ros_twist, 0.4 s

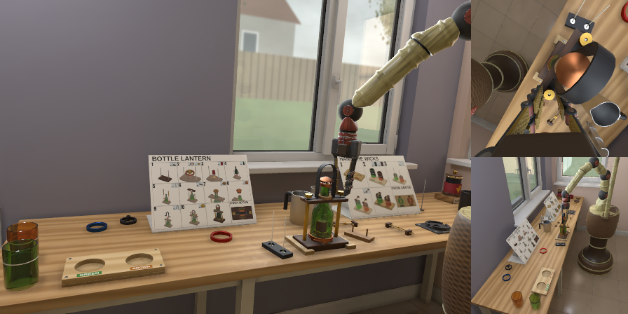R 418 342 205, 0 1 -100, 81 59 1, 29. Base. Camera -541 1095 486, 93 -33 -16, -33 -94 6

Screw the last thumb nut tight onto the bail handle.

twist: {linear: {x: -0.001, y: -0.002, z: 0.001}, angular: {x: 0.00, y: -0.01, z: 0.07}}
gripper: {position: 0.019}
cmd_vel: {linear: {x: 0.000, y: 0.000}, angular: {z: 0.000}}
